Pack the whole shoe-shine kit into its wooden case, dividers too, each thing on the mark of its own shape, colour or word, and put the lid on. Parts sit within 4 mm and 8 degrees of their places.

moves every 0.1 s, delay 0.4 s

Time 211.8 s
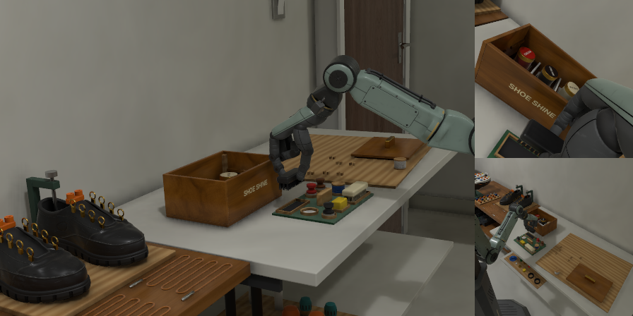C514 R531603605501600500416501555014t520534648i520580649m509554576r487552568e636578574

hold
hold
R501500499500500501500
R501501499
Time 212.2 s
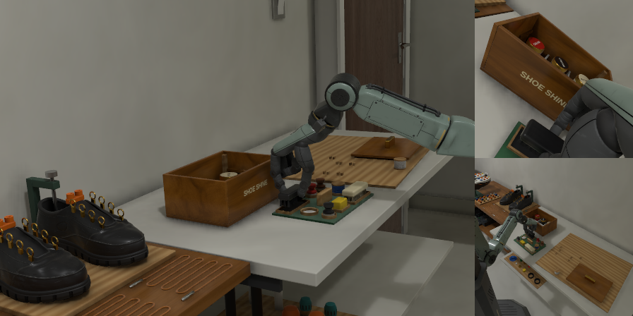C514 R531610604500600500416501554014t520534648i520580649m509554576r487552568e638578573

R501503500500500501500
R500504500
R500505500
R500505500
R500505500
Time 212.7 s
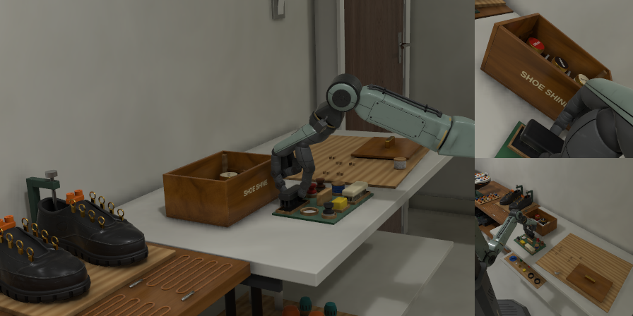C514 R531610604500600500416500554014t520534648i520580649m509554576r487552568e639579573

R500504500
hold
hold
hold
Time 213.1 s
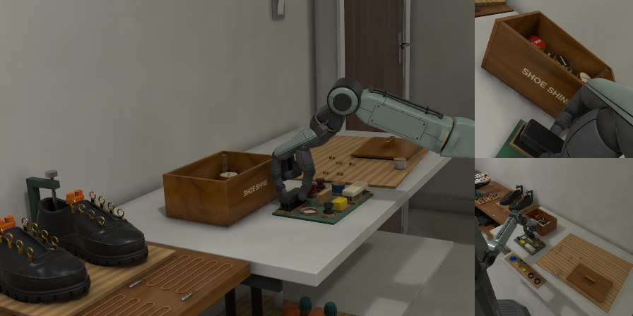C514 R531612604499600500416499554014t520534648i520580649m509554576r487552568e640579573

Rt501507499i501493499
Rt500501500i500499500
Rt500499500i500501500
hold
Rt500499500i500501500
hold
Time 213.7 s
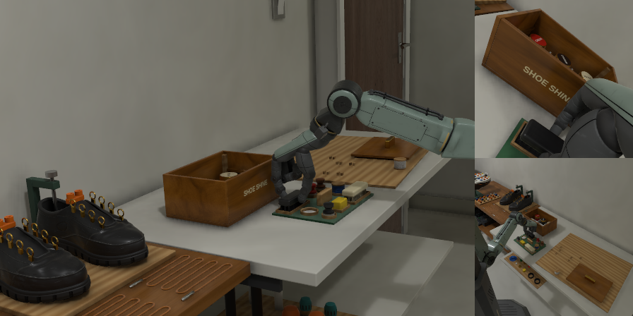C514 R531613604499600500416499554014t520534648i520581650m509554576r487552568e640579573

Rt500495500i500505500m500500501r500500501
Rt500493500m500499506r500498505
Rm500500507r500499506
Rm499500507r500499506
R500498500i499500500m499500507r500499506
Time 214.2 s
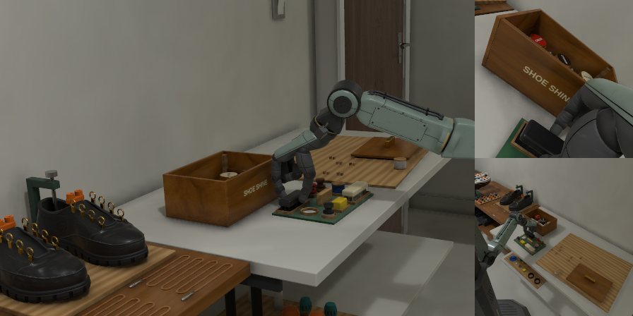C514 R531613604499600500416499554017t519532648i520583650m509554576r487552568e640579573

R500493500m500499506r500498505
R502489502m500500503r500498504
R506486506500499500500m500500502
R515486514500498500500
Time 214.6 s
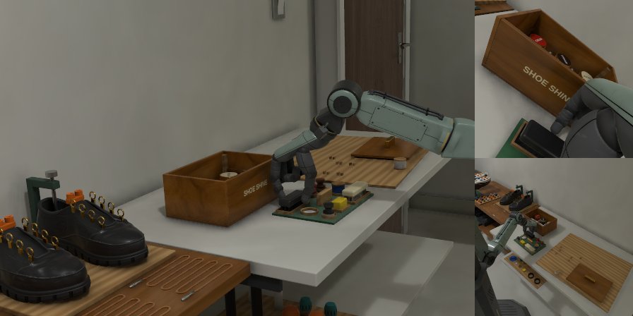C514 R531613604499600500416499554026t519526648i520587650m508553584r487551574e640579573

R526487524500498500500r500500501
R536488533500497500500m500500501
R541490539500496499500
R542492540500496499500
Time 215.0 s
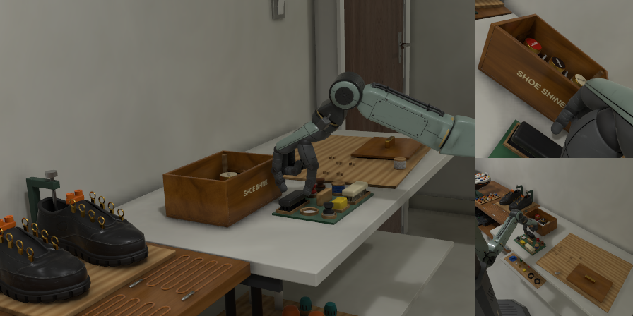C514 R533608606499600500415499553026t519525648i519587650m508552588r487548579e640579573

R541493538500496499500
R540495537500496499500
R539495538501496499500
R540496538501496499500
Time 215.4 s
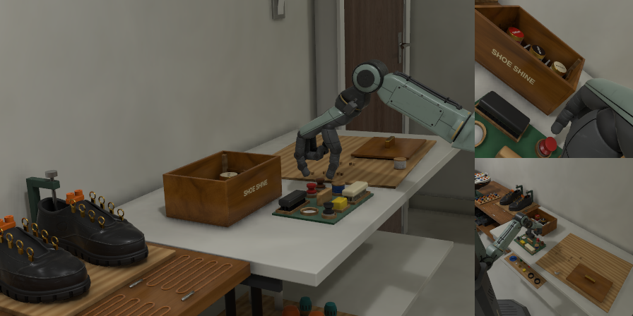C514 R547603619499600500413499550026t519525648i519587650m508552589r487548580e647579572

R540497538500496499500
R540498538500496499500
R541498540501496499500
R542499541501496499500
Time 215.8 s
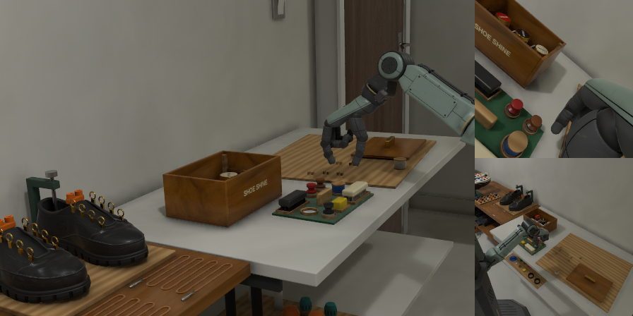C514 R568600637499600500410499543026t519525648i519587650m508552589r487548580e651580572

R543500541500496499500
R543501542500496498500
R540504539500497498500
R535507533500497499500
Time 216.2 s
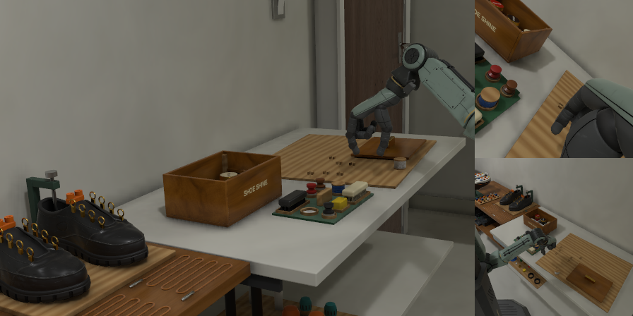C514 R587599654499600500407499537026t519525648i519587650m508552589r487548580e650579576

R524509523
R513510513501499499500
R505507505
hold
